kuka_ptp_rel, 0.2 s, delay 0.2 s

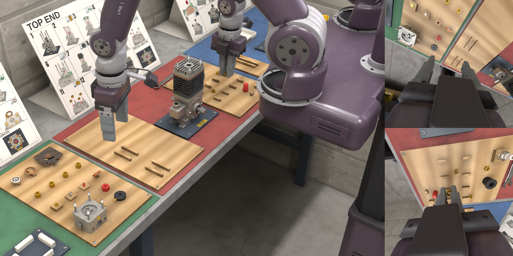R joints 0 42 42 82 -1 13 -93, 431 -189 941, 1 0 -100, 100 7 1, 14. L joints 20 35 26 97 0 22 1, 422 317 1035, 0 0 -100, 34 -94 0, 68. Torso joints 897. Base. Camera -291 1036 1771, 46 -66 -59, -82 -58 2

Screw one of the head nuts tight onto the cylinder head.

R: PTP_REL {A1 -5.77, A2 -4.86, A3 -1.73, A4 2.65, A5 0.88, A6 3.97, A7 -18.74}
R: GRIP(0.0)
L: PTP_REL {A1 -0.06, A2 0.00, A3 -0.01, A4 -0.01, A5 -0.05, A6 0.01, A7 0.10}
